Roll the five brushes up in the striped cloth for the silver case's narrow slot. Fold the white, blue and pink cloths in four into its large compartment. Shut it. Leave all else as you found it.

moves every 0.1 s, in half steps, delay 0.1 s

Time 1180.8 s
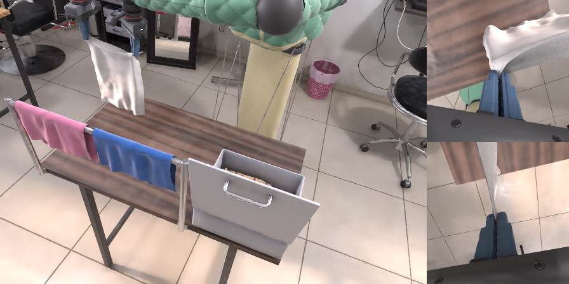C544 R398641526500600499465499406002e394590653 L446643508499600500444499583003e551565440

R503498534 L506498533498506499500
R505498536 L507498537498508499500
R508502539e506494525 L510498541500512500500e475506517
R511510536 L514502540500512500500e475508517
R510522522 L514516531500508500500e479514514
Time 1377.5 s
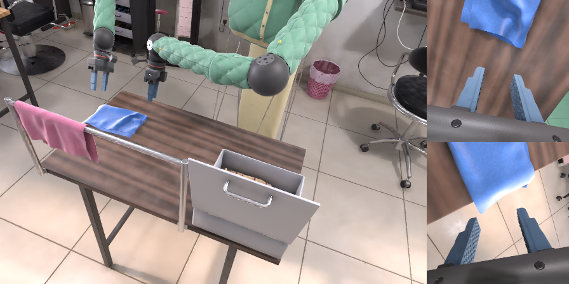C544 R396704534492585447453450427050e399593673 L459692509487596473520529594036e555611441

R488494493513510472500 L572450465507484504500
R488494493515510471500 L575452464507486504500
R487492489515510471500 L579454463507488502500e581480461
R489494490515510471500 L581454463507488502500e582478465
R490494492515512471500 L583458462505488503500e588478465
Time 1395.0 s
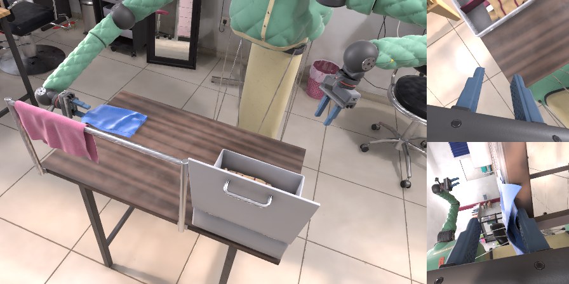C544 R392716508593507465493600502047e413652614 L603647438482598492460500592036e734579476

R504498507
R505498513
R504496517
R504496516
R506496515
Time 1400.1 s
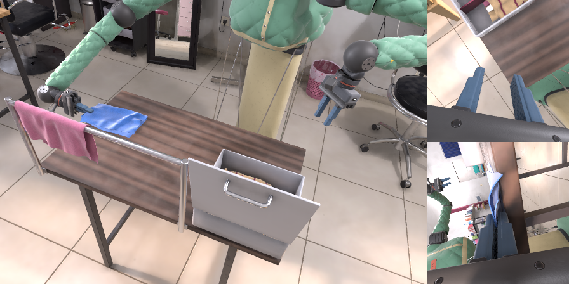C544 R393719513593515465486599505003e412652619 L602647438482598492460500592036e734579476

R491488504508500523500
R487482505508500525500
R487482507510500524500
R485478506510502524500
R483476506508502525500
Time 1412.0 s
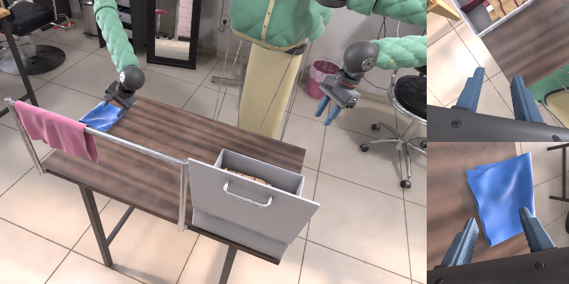C544 R418703501453587517419450531055e399619604 L603647438482598492460500592036e734579476

R477484514489500472500
R473486515489500474500
R471486516489500474500e492484543
R471488516489500472500
R471488516489500472500
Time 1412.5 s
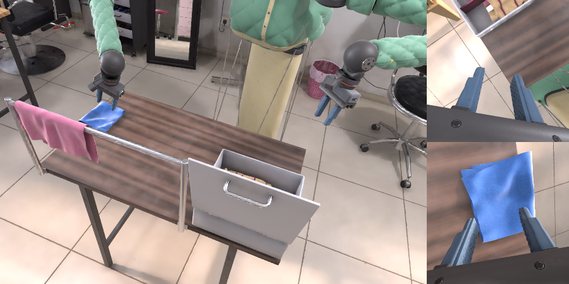C544 R412700504474596509410472534055e396616619 L603647438482598492460500592036e734579476

R471494516489500472500
R471494516489500472500
R471496516489500472500
R471498518489500474500
R473500515489500474500
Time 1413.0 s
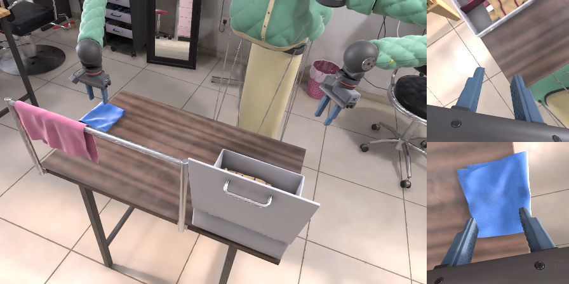C544 R404698508502600499407502535055e395614631 L603647438482598492460500592036e734579476

R471500516489500472500
R471500516489500472500
R470502518489500472500
R470502518489500474500
R471502516489500474500
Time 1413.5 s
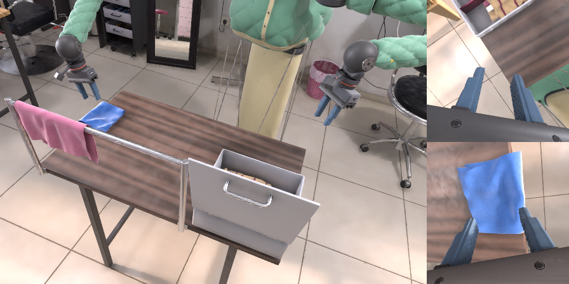C544 R396699511527596490410529534055e396615639 L602647438482598492460500592036e734579476

R473502515489500472500
R473504515489500472500
R473506515489500472500e503516489
R471510516489500472500e504520483
R469514516489500474500e508530482
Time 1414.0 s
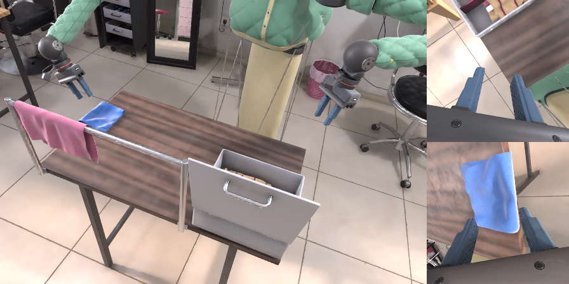C544 R388700515550584481421554530055e397619642 L602647439482598492460500592036e734579476

R471518516489500474500e511538477
R473522515489500474500e511540472
R475524515489500474500e510536465
R482524511490500476500e510540460
R487522507492500477500
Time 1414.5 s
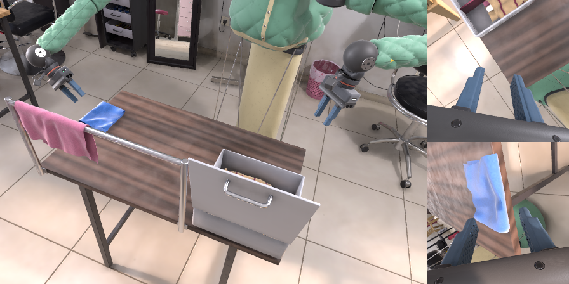C544 R381705518567569474435572524055e400627638 L602647439482598492460500592036e734579476

R497524505493500479500
R500520502493500481500
R504520501493500481500
R504520501494500483500
R504520499493500487500
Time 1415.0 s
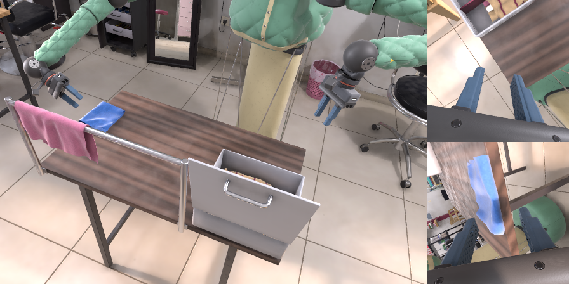C544 R379712519581551470453586518055e403635631 L602647439482598492460500592036e734579476

R506520500495500487500
R508516500497500488500
R506512499496500491500
R504510499496500493500
R504510501499500494500
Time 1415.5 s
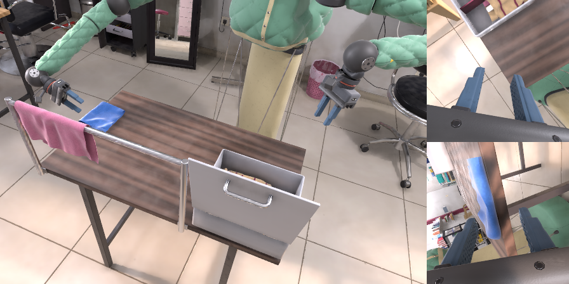C544 R380717519586540467463592514055e406642625 L602647439482598492460500592036e734579476

hold
hold
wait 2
R502498501
hold
R502496500
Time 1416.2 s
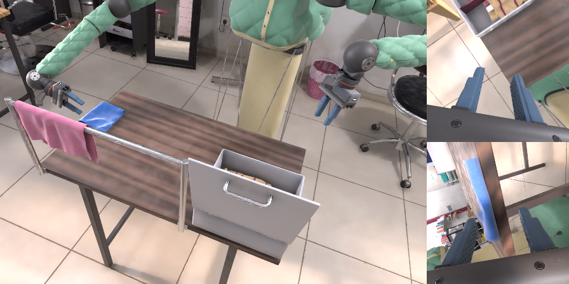C544 R381719518587537467465593513055e407643624 L602647439482598492460500592036e734579476

R502496500
hold
hold
R508498500
R518500497
R525502494e502504491
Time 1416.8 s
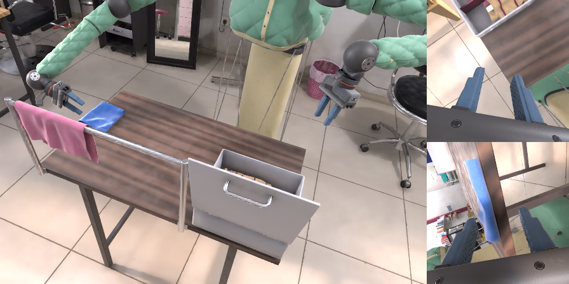C544 R381719518587537467465593513055e407644624 L602647439482598492460500592036e734579476

R531502490e502504491
R532502488e504506493
R531504492
R529502493
R529500491
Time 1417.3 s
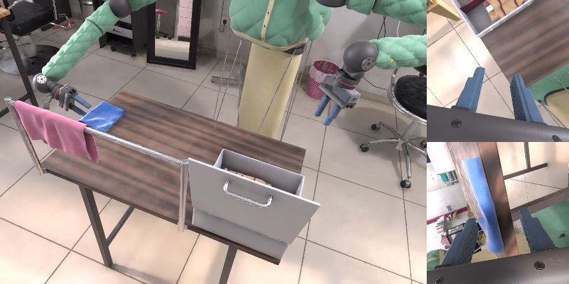C544 R389721515587537467465593513055e407644626 L602647438482598492460500592036e734579476

R525500492
R516500496
R508498500
hold
hold
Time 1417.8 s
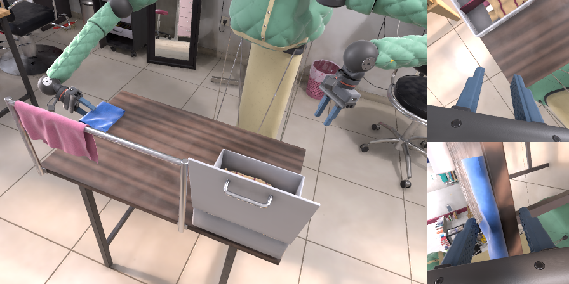C544 R394721513587538467465593513055e408645627 L602647438482598492460500592036e734579476

hold
R500498502498500500497
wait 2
R500496502500500500497
hold
R500498502500500500497
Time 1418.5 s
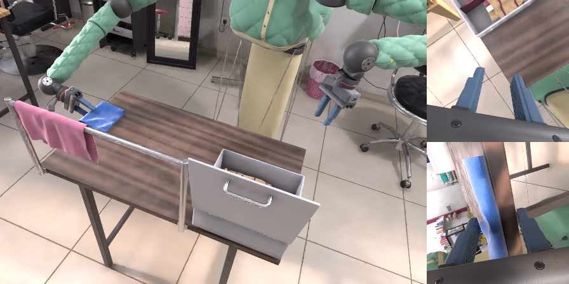C544 R394721513587537467465593513049e408645628 L602647438482598492460500592036e734579476

R500498502
R500498502500500500497
hold
R500496502500500500497
hold
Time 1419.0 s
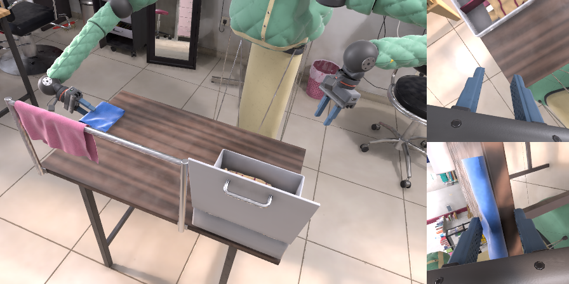C544 R394721513587537467465593513040e408645628 L602647438482598492460500592036e734579476

R500498502500500500497
hold
R500498502500500500497
hold
R500496502500500500497
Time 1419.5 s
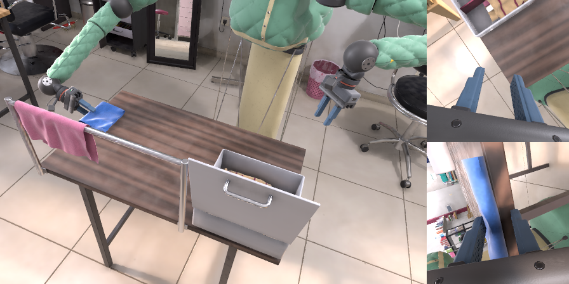C544 R394721513587537467465593513034e408645627 L602647438482598492460500592036e734579476

hold
R500498502500500500497
hold
R500498502500500500497
hold
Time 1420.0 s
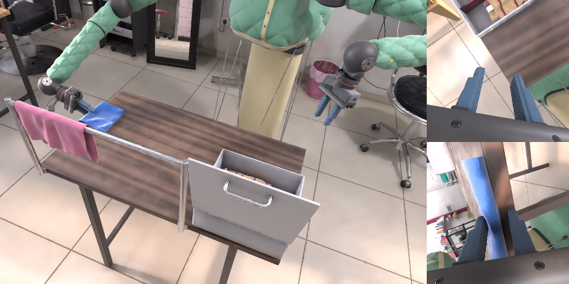C544 R394721513587538467465593513025e408645627 L602647439482598492460500592036e734579476

R501496504498500500497
hold
R500498502500500500497
hold
R502498501500500500497
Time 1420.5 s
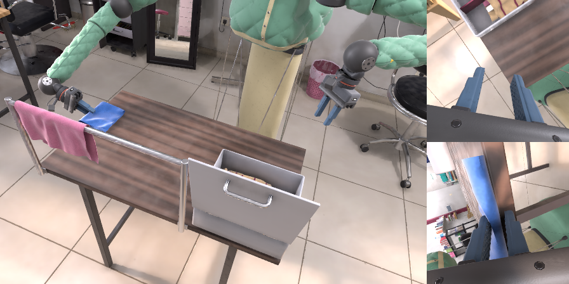C544 R394721513587537467465593513019e408645628 L602647439482598492460500592036e734579476

hold
R500496502500500500497
hold
R500498502500500500497
R500498502
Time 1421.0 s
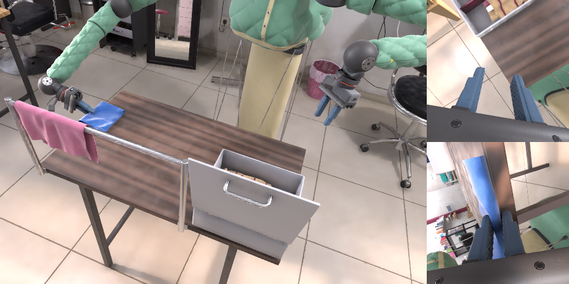C544 R394721513587538467465593513010e408645628 L602647439482598492460500592036e734579476

R500498502500500500497
hold
R500498502500500500497
hold
hold
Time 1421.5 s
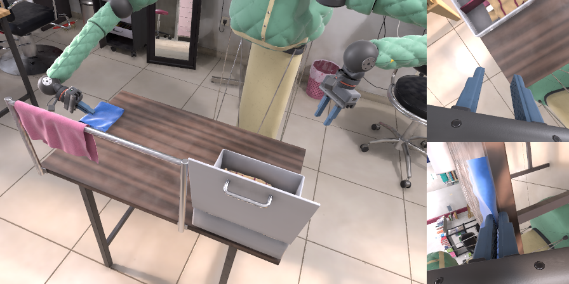C544 R394721513587537467465593513004e408645627 L603647439482598492460500592036e734579476

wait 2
R499494504500500502507
R499490504501500506500
R497486505502500508500
R499484502502500508500
R499482502502500508500
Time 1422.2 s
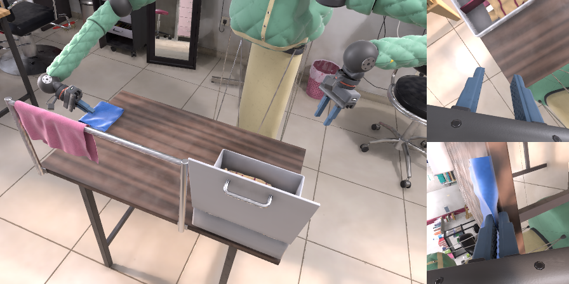C544 R394719513586540468463592514005e407644629 L602647438482598492460500592036e734579476

R499480502502500508500
R497478503502500510500e490478501
R499478502505500511500
R497476503505500511500
R499476504503500512500
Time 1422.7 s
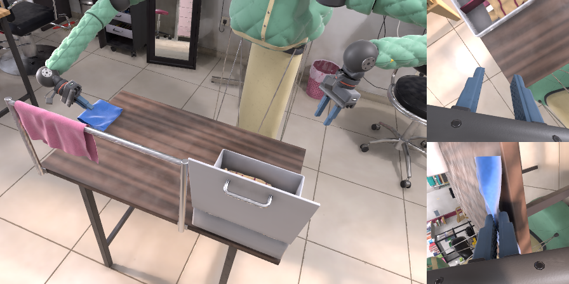C544 R393715513582548469455588517005e404638633 L602647439482598492460500592036e734579476

R500472502503500512500
R500472502505500513500
R500472502505500513500
R502470501506500515500
R504468501506500515500
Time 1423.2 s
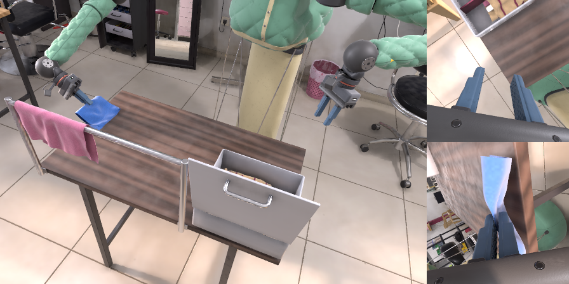C544 R393709514576558471446581520005e402632637 L602647439482598492460500592036e734579476

R506466499506500517500
R508466498506500517500
R508464498506500517500
R512464497506500517500e489470499
R515462494507500519500
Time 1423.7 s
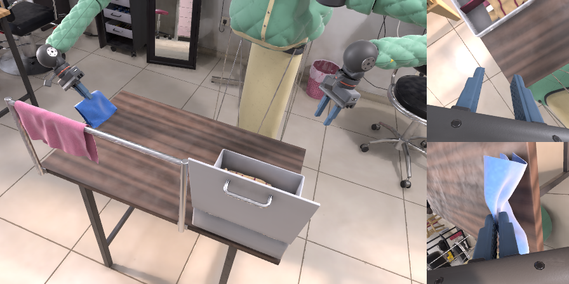C544 R394701513567569474435572524005e399625641 L602647439482598492460500592036e734579476

R515458492507500519500
R517460494506500515500
R524458488505500511500
R529456482505500511500
R535458477505500511500
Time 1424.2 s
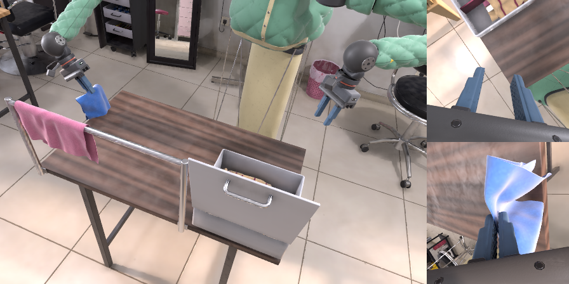C544 R399691510555581479424559529005e397617642 L602647439482598492460500592036e734579476

R539458474504500509500
R542460471504500509500
R543460468503498512500e493486463
R545462468503498512500
R544468470502500510500
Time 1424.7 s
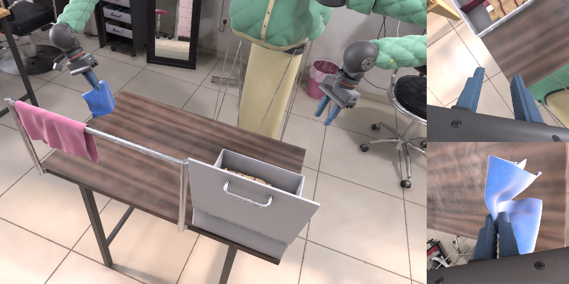C544 R409680503546587482419550530005e395613637 L602647438482598492460500592036e734579476

R544472470504500507500
R540476471501500506500
R525486483
hold
hold
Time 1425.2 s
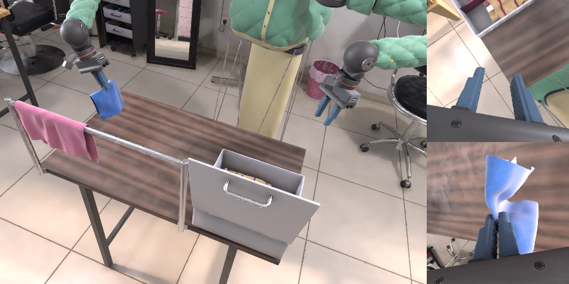C544 R419674495541590484416544531005e395612630 L603647438482598492460500592036e734579476

R499496504
hold
hold
hold
hold
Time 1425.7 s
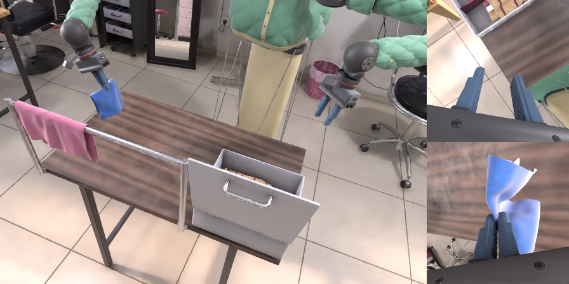C544 R419674495541590484416544531005e395612630 L603647438482598492460500592036e734579476

hold
R518490489
R535482475
R545478466500500502500
R543478466e500498452
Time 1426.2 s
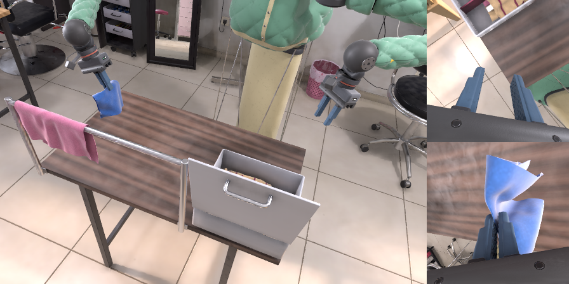C544 R423673492541590484416544531005e395612627 L603647439482598492460500591036e734579476

R545480466
R543480468
R545480468500500500500
R545480466
R544482464
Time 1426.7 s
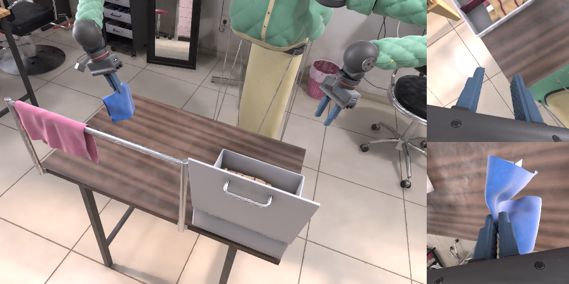C544 R435668483540590484416543532005e395612617 L603647438482598492460500592036e734579476

R544484464
R546484463500500502500e508500442
R546484463e508496442
R548484463
R544486464
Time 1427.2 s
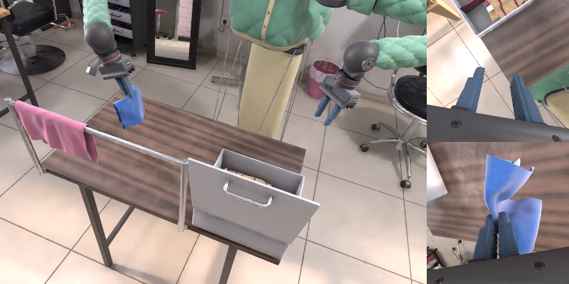C544 R446664473540591485415542532005e397612604 L603647438482598492460500592036e734579476

R546486463
R546486463
R548488463
R548488463500500502500
R546488463e519498437
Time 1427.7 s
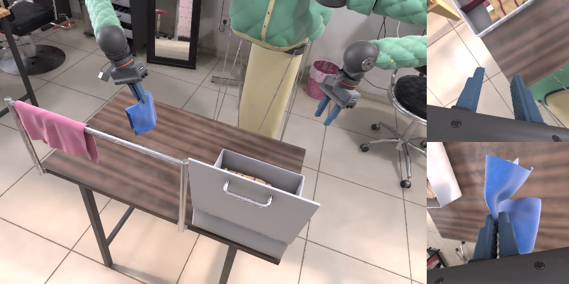C544 R459661463540591485415542532005e400613591 L603647438482598492460500592036e734579476

R544488464e520496439
R544488464e521500443
R546490463e524502440
R546492463
R546492463499500502500
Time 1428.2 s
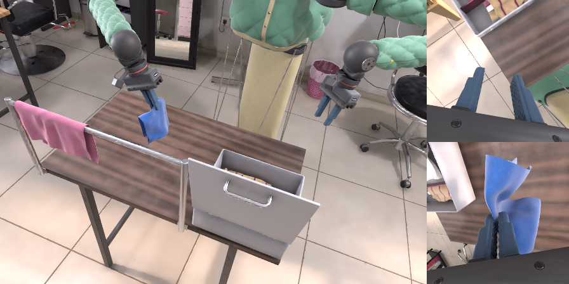C544 R472659451539591486415541532005e405612577 L603647438482598492460500592036e734579476

R544492464
R546490463
R544490464
R544492462
R544492462e533498442
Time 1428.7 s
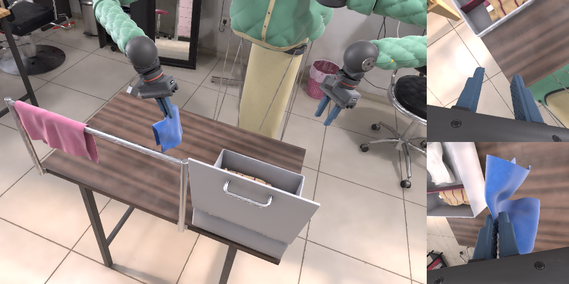C544 R483658442538591485414541532005e411613564 L603647438482598492460500592036e734579476

R544492462e535498442
R544492462e537502443
R544492462e539502443
R546492463e539498444
R543492466
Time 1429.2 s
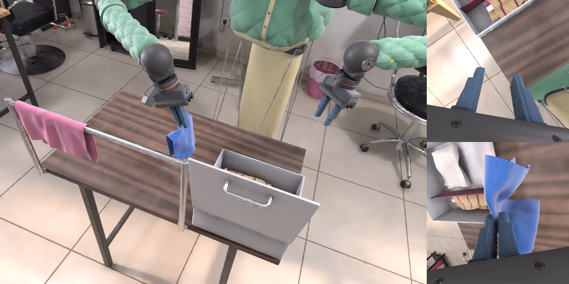C544 R495657431538591485414541532005e419612551 L603647438482598492460500591036e734579476

R526494479
hold
hold
hold
R501496504
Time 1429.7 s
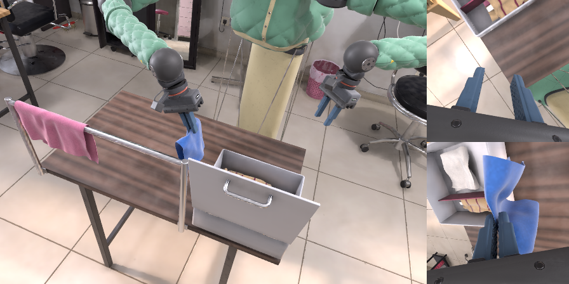C544 R503656424538591485414541532005e423612546 L603647438482598492460500592036e733579476

hold
hold
hold
hold
R517494487
